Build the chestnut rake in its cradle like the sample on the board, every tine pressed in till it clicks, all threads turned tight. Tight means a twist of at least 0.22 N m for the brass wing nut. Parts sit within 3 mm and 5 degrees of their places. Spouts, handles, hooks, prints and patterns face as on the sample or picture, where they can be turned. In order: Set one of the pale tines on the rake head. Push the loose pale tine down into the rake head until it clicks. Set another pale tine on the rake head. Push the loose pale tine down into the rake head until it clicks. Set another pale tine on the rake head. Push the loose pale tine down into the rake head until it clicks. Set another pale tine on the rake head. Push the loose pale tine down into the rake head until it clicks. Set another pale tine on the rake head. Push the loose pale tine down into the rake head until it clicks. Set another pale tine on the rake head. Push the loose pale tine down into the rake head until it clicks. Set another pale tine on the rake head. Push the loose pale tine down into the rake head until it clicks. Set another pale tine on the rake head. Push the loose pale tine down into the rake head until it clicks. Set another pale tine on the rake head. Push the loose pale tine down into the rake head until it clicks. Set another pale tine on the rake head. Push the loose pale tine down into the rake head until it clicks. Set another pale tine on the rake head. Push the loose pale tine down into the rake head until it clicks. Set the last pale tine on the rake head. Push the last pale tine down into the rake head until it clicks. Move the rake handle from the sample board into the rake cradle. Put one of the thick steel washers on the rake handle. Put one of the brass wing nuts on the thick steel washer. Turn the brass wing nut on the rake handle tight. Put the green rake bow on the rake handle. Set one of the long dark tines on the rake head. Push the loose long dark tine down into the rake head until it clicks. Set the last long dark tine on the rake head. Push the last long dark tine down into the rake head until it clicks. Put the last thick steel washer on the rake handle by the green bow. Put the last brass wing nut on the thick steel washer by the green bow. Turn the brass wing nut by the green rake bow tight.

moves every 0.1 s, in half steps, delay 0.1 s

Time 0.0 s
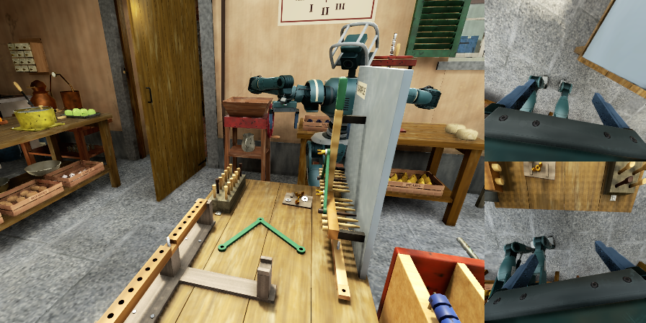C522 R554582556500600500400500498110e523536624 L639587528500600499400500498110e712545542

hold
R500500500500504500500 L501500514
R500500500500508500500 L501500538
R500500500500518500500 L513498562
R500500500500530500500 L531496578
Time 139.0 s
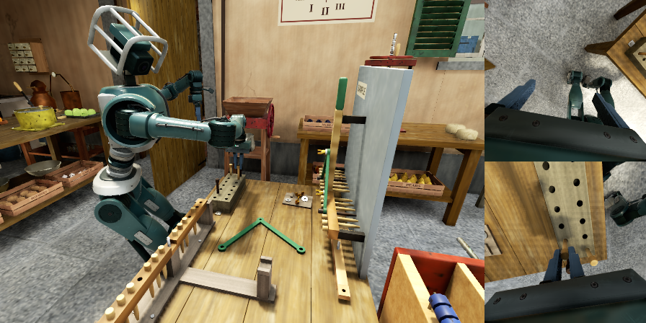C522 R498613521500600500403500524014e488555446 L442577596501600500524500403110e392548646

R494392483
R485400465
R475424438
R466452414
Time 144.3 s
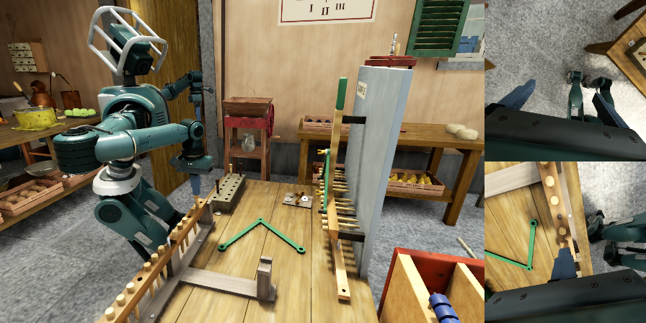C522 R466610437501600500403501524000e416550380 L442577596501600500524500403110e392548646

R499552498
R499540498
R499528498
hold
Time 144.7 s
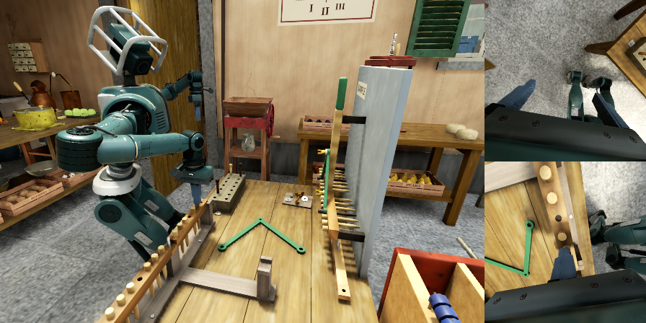C522 R466616437501600500403501524000e417550380 L442577596501600500524500403110e392548646

hold
hold
R498504501e502508499
R502478508501500502534
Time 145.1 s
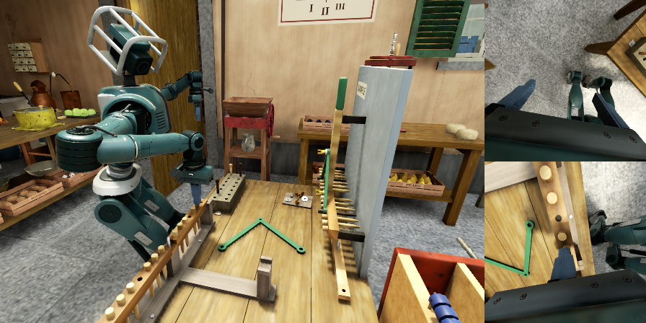C522 R466616437500600500403500524000e417550380 L442577596501600500524500403110e392548646

R509450536
R515438564
R522460588
R527486601
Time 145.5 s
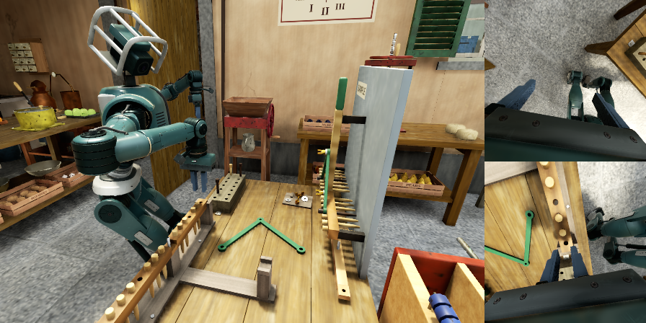C522 R469606449501600500403501524031e432552383 L442577596501600500524500403110e392548646

R526498608e642496558 Le500502500
R526500608e635494571
R527498607e620496582
R525500606e609500591
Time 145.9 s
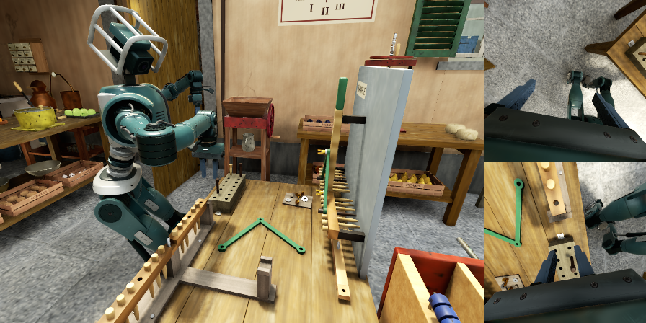C522 R475606474500600500403500524034e460551397 L442577596501600500524500403110e392548646

R526500608e596500597
R526500608e582498604
R526500608e569498602
R525500606
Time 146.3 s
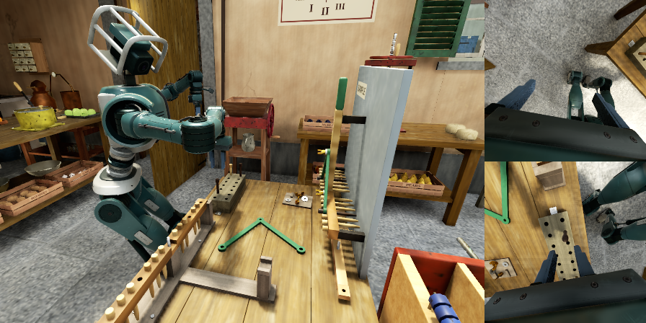C522 R480606495500600500403500524034e479551419 L442577596501600500524500403110e392548646

R525502606
R526502608
R527500607
R525502602
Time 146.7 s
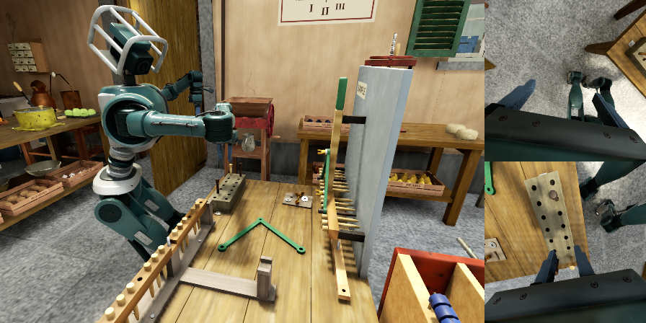C522 R485606518500600500403500524034e488551442 L442577596501600500524500403110e392548646

R521512586
R517526565
R512540537
R505546515
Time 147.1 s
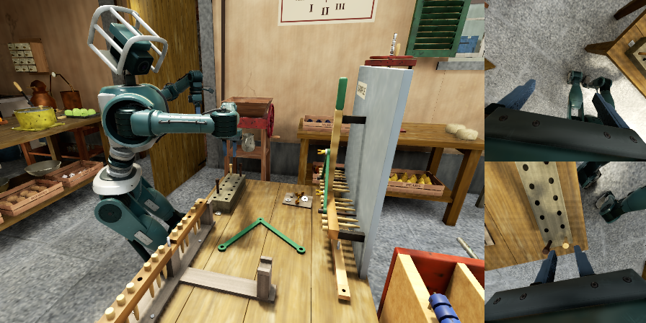C522 R488611532500600500403500524034e489554457 L442577596501600500524500403110e392548646

R502530504
R501510502
hold
hold
hold
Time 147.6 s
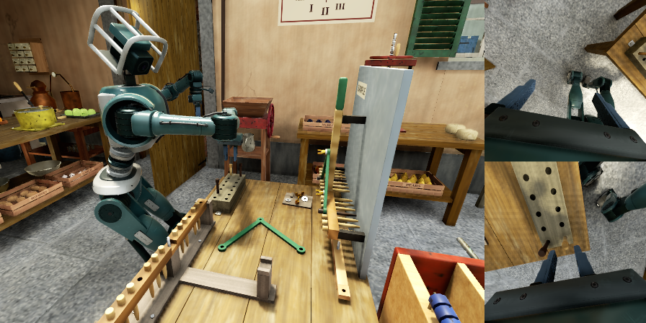C522 R489615533500600500403500524034e489556457 L442577596501600500524500403110e392548646

R499518498
R499536498
R502544499
R502538499
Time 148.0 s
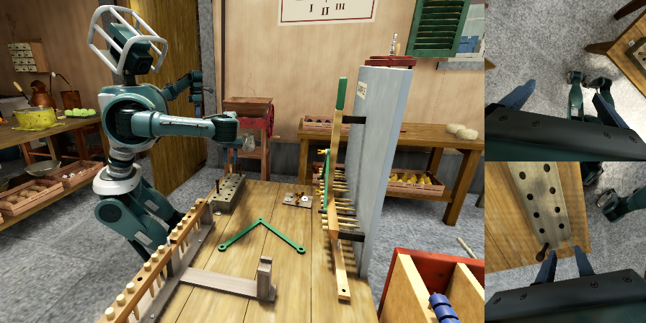C522 R489621533500600500403500524034e489559457 L442577596501600500524500403110e392548646

R500524500
hold
hold
R500500500500500500466
hold
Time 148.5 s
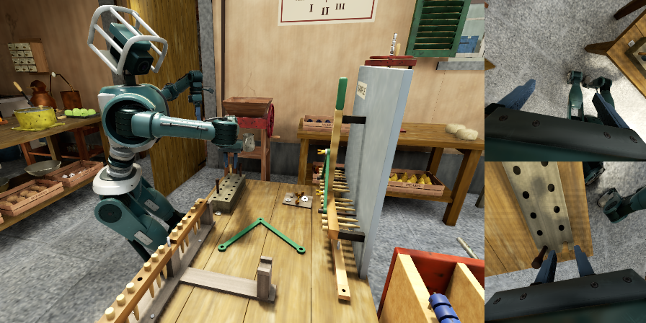C522 R489624533500600500403500524034e488561457 L442577596501600500524500403110e392548646

hold
hold
hold
hold
